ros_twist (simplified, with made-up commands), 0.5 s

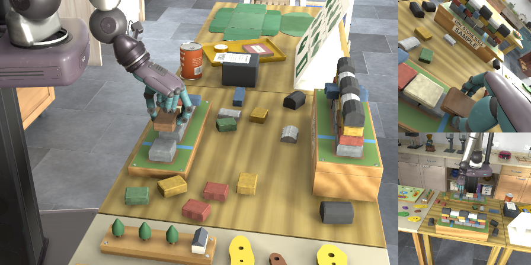R 344 -167 95, 0 0 -100, 97 -26 0, 40, tips 15 19 124, 24 73 125, 6 74 125, -10 43 56, -22 42 51. Base. Camera 332 -1174 627, 7 87 -49, 100 -8 0

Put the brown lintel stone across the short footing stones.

twist: {linear: {x: 0.000, y: 0.002, z: -0.038}, angular: {x: -0.01, y: -0.01, z: -0.02}}
gripper: {position: 0.025}
thumb: {thumb_x: 0.000, thumb_y: 0.000, thumb_z: 0.000}
index: {index_x: 0.000, index_y: 0.000, index_z: 0.000}
middle: {middle_x: 0.000, middle_y: 0.000, middle_z: 0.000}
ring: {ring_x: 0.000, ring_y: 0.000, ring_z: 0.000}
little: {little_x: 0.000, little_y: 0.000, little_z: 0.000}
cmd_vel: {linear: {x: 0.000, y: 0.000}, angular: {z: 0.000}}
